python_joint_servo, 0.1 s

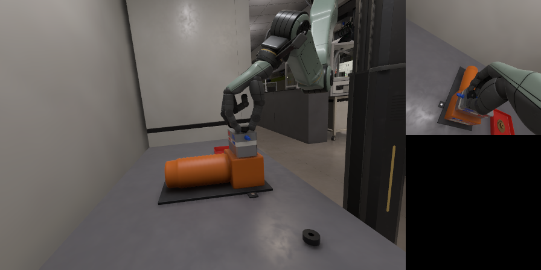R joints -63 18 99 -30 -94 48, 415 467 183, -1 1 -100, 99 12 0, 17, tips 19 38 148, 31 75 150, 8 75 149, -14 51 68. Torso joints 771. Camera 391 964 260, 27 -94 -19, -96 -26 -10
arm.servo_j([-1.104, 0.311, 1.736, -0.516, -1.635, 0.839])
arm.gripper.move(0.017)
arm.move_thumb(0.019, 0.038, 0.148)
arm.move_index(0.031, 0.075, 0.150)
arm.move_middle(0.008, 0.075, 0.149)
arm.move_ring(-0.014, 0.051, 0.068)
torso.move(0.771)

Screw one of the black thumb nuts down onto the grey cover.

arm.servo_j([-1.151, 0.405, 1.592, -0.650, -1.800, 1.158])
arm.gripper.move(0.002)
arm.move_thumb(0.022, 0.062, 0.140)
arm.move_index(0.029, 0.064, 0.146)
arm.move_middle(0.007, 0.065, 0.145)
arm.move_ring(-0.014, 0.051, 0.067)
